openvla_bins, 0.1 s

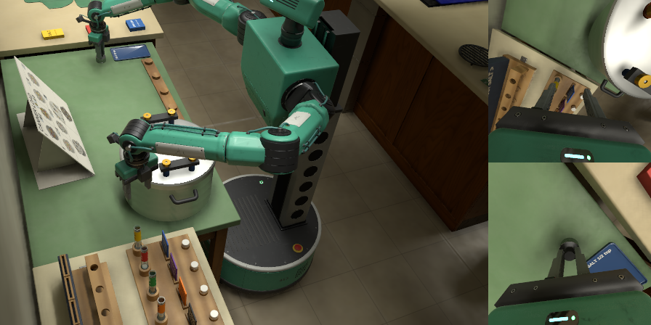R -643 -488 2268, -12 69 71, 23 -68 70, 21. L -305 77 1456, -13 69 71, 74 -41 53, 56. Base. Camera 1392, 12 -69 -71

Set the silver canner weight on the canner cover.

131 125 121 128 128 128 1 128 128 128 128 128 128 131 128 128 128
